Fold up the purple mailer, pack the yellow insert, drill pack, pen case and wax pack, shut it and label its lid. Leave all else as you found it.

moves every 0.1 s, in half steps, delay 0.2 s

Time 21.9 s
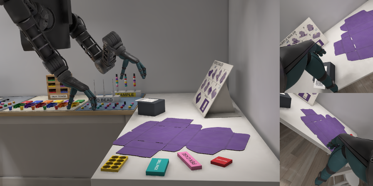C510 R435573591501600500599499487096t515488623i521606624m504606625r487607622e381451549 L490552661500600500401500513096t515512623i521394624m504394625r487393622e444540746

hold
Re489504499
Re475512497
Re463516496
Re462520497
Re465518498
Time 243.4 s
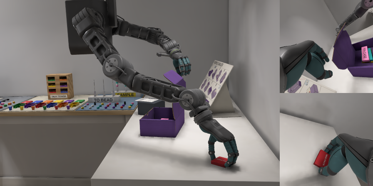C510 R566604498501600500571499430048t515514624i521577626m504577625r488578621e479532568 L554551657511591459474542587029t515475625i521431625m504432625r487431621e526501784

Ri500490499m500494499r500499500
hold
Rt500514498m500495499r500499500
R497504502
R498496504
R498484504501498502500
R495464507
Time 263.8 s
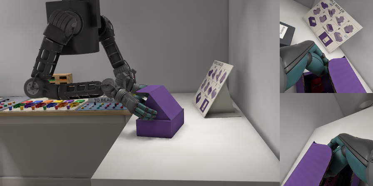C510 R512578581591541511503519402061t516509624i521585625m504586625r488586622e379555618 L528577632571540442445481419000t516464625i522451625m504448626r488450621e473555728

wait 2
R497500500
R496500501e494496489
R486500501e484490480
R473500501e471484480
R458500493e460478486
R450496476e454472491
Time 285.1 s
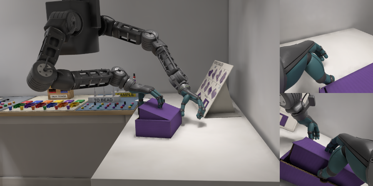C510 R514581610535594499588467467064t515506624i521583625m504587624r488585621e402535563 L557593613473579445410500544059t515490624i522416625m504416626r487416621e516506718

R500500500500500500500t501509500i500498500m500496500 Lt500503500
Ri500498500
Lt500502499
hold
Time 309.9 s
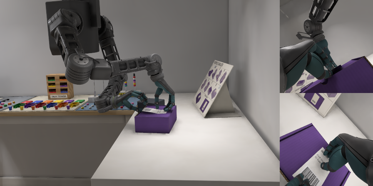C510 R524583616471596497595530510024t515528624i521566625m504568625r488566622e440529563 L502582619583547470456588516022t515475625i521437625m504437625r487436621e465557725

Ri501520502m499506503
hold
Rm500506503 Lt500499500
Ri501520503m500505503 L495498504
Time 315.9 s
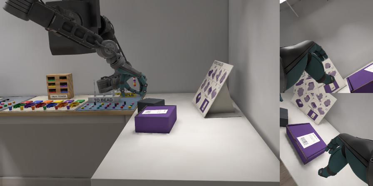C510 R491559584498600509596500528059t515510625i521584625m504584625r488585622e396467544 L500565661583547470456588516059t515490624i521416625m504417625r487416622e472553767

done
